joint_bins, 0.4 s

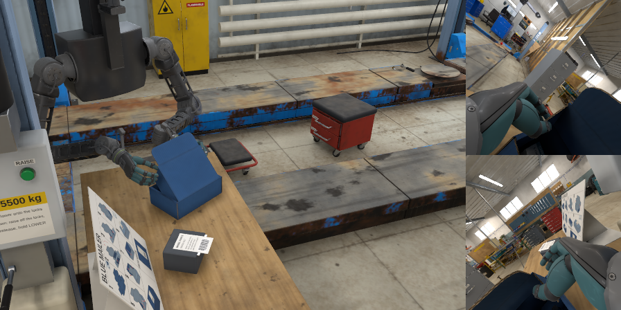R joints 2 29 -27 120 -11 -39 116, 559 -106 986, 58 75 -33, 79 -61 1, 41, tips 15 19 124, 21 76 125, 4 75 125, -12 75 121. L joints 8 24 -52 113 -56 -81 161, 518 124 941, 94 -25 -23, -25 -97 0, 0, tips 16 -35 124, 22 -50 125, 5 -50 124, -12 -53 121. Torso joints 378. Base. Camera 1816 -772 1879, -67 55 -51, 63 78 1

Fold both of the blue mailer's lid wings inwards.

163 171 111 148 188 97 93 141 128 124 128 128 132 128 128 132 128 128 132 128 126 140 128 132 130 143 136 0 128 128 128 128 128 128 128 129 127 128 128 128 128 128 128 128
